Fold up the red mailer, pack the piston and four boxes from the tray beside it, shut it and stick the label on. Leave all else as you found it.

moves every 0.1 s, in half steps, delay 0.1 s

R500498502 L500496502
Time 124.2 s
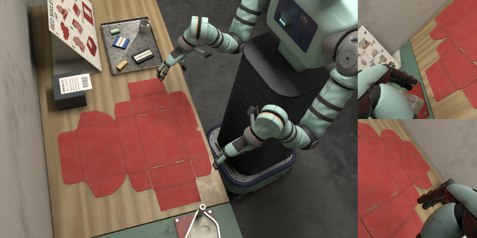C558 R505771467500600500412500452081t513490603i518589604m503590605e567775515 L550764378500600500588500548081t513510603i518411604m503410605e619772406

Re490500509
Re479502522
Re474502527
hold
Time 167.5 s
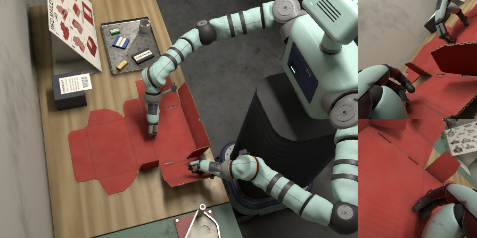C558 R490804428500600499494499400048t511508604i518569605m504568605e534758508 L529792380467594506593533483029t512489590i513432591m505464562e621742327

L472444579498510490500t502500500
L470458588498510490500
L474478587498508490500e424494535
L484492576500506492500t504500500e438498532
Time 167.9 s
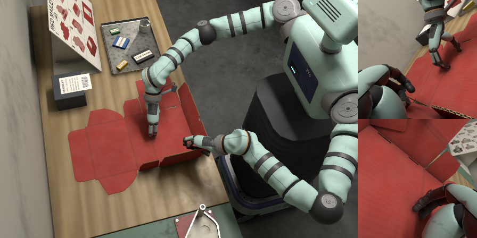C558 R490804428500600499494499400048t511508604i518569605m504568605e534758508 L524782397474596506593526476029t511490591i513432591m505464563e607737332

L517494535501504496500t504499500
L545492499t506499499
L532490515t507499499
L499486548t501500500
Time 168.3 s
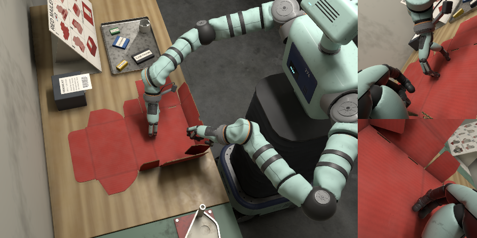C558 R490804428500600499495499400048t511508604i519569605m504568605e534758508 L529780403476597506593524474029t514489591i513432591m505464563e603736333

L473484566499508496500t499500500
L457486560496520493500t498500500
L448492525491536488500t498500500
L443498487487550482500
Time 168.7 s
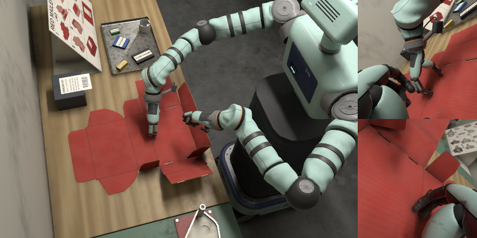C558 R490804428500600499495499400048t511508604i519569605m504568605e534758508 L523778416481598506591519463028t514489591i513432591m505464563e592735340

L439496472489556482500
L439494472490554484500
L450496479493546487500
L464496486495536489500
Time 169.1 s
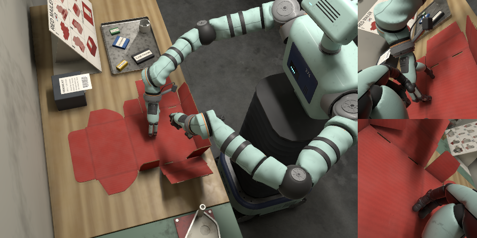C558 R490804428500600499495499400048t511508604i519569605m504568605e534758508 L511777410496600502570504429028t513489591i513432591m505464563e586730346

L482498492497520495500
hold
hold
L498500499
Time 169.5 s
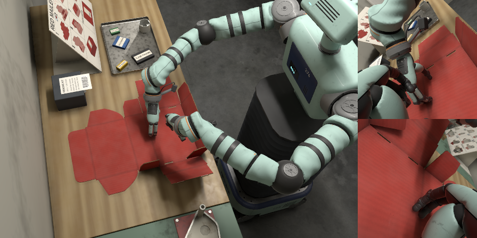C558 R490804428500600499495499400048t511508604i519569605m504568605e534758508 L508777409499600500561501420028t513489591i513432591m505464563e582732350

hold
L511500487501490504500
L536502462507474511500
L559502440510460516500
L573502428513452519500
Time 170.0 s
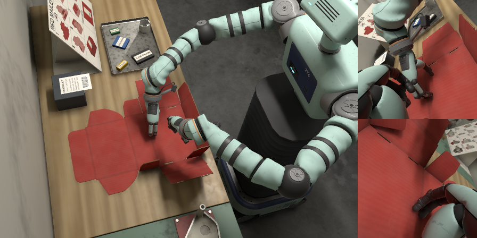C558 R490804428500600499495499400048t511508604i519569605m504568605e534758508 L512777405495600502568505427028t513489591i513432591m505464563e588731344

L578502425514450521500
L581502427514450521500
L577508429514450521500
L572520431513450519500
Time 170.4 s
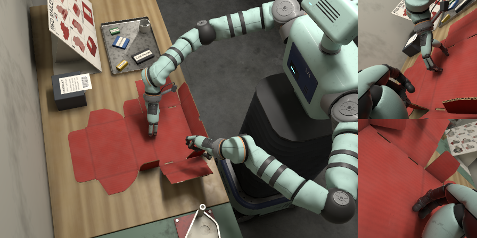C558 R490804428500600499495499400048t511508604i519569605m504568605e534758508 L529777388477597506588524458028t513489591i513432591m505464563e614728329

L554540443510460516500
L526566465504478509500
L504578483501490504500
L496572493
